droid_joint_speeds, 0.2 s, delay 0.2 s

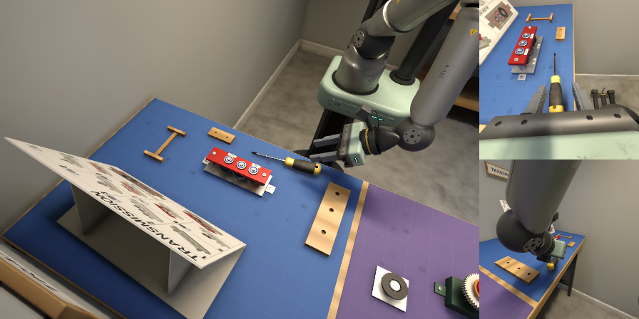R joints -39 32 -21 123 -52 54 -35, 451 -23 940, 10 -79 -61, -99 -13 0, 47. Torso joints 524. Camera 977 -17 1496, -56 -25 -79, -45 89 5

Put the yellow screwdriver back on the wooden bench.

[-0.12, -0.36, 0.04, 0.11, 0.07, 0.28, -0.09, 0.57, 0.000]
